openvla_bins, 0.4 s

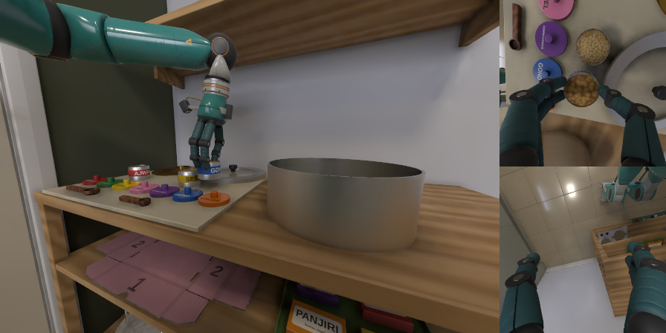R 388 -73 -183, 0 99 15, -82 -9 56, 126, tips 0 -75 146, 12 74 147, -12 74 147. L -98 -15 401, -15 97 17, 21 -14 97, 46, tips 0 31 145, 12 -31 146, -12 -32 147. Base. Head 34 9. Camera 121, 0 -99 -15

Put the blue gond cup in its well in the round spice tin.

128 128 128 128 128 128 255 128 128 128 128 128 128 128 128 128 164 98 102 128 128 128 63 128 128 128 128 128 128 128 128 128 128 128 128 128 128
